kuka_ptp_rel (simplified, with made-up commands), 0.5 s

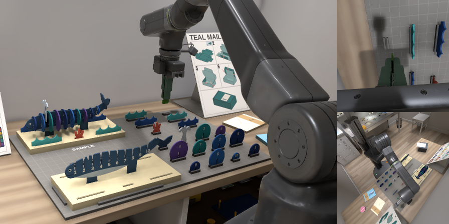R joints 21 69 37 0 74 78, 709 -313 85, 0 0 -100, -99 15 0, 2. Torso joints 476. Base. Camera -161 562 487, 65 -67 -35, -69 -72 9

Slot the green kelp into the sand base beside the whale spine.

PTP_REL {A1 -6.70, A2 -11.90, A3 22.69, A4 0.03, A5 -10.78, A6 6.67}
GRIP(0.3)
